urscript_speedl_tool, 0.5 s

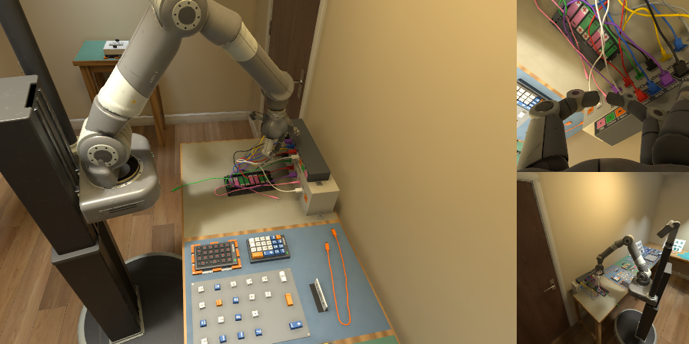R 112 719 892, 9 99 6, 51 -10 86, 10, tips 0 -17 158, 30 125 157, 0 15 160, -30 125 157. Base. Camera 1716, 4 68 73, 100 -7 0

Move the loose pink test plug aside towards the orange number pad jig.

speedl(in_tool([0.000, -0.046, 0.005, 0.12, -0.10, 1.55]), a=5)
rq_move(239)
set_thumb([0.000, 0.000, 0.000])
set_index([0.000, 0.000, 0.000])
set_middle([0.000, 0.000, 0.000])
set_ring([0.000, 0.000, 0.000])
set_base([0.000, 0.000, 0.000])
